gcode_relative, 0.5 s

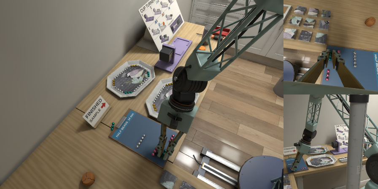R 723 323 37, 1 47 -88, 100 -2 0, 13. Camera 651 550 756, 34 -50 -80, -87 -50 -6

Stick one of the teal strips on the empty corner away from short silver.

G91 G1 X5.5 Y-39.5 Z41.4 A0.2 B0.2 C-11.6 S7.0
